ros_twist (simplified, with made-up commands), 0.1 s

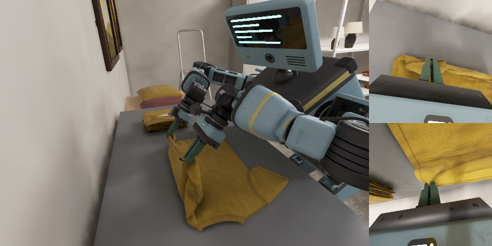R 599 -112 78, 59 1 -81, -1 100 1, 3. L 578 190 138, 64 4 -77, 5 -100 -1, 5. Base. Camera 675 707 483, -16 -90 -41, -98 20 -6

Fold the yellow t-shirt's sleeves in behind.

right_twist: {linear: {x: 0.000, y: 0.000, z: 0.000}, angular: {x: 0.00, y: 0.00, z: 0.00}}
right_gripper: {position: 0.000}
left_twist: {linear: {x: -0.011, y: 0.001, z: -0.003}, angular: {x: 0.00, y: 0.00, z: 0.04}}
left_gripper: {position: 0.006}
cmd_vel: {linear: {x: 0.000, y: 0.000}, angular: {z: 0.00}}
